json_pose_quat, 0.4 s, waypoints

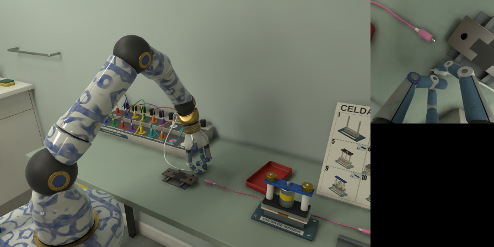R 545 -124 19, 1 -28 -96, -2 96 -28, 24, tips 0 22 120, 17 10 146, -17 9 146. Base. Camera -259 -603 626, 75 52 -41, 55 -83 -5
{"arm": {"position": [0.545, -0.124, 0.019], "rotation": [0.004, -0.008, 0.990, -0.141], "gripper": 0.024, "thumb": [0.000, 0.022, 0.120], "index": [0.017, 0.010, 0.146], "middle": [-0.017, 0.009, 0.146]}, "base": [0.000, 0.000, 0.000]}

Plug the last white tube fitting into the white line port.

{"arm": {"position": [0.560, -0.110, 0.023], "rotation": [0.001, 0.022, 0.944, -0.329]}}
